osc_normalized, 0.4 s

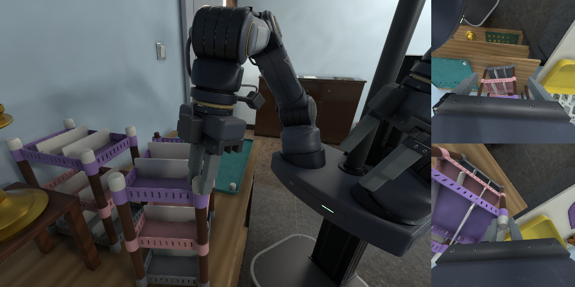R 572 41 1066, 20 4 -98, -18 98 0, 25. L 337 158 1103, 29 -29 -91, 71 70 0, 110. Base. Camera 683 299 1273, -43 -79 -43, -88 48 0

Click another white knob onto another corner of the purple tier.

[-0.003, -0.004, 0.000, -0.011, 0.008, 0.000, 0.30, 0.000, 0.000, 0.000, 0.000, 0.000, 0.000, -1.00, 0.000, 0.000, 0.000]
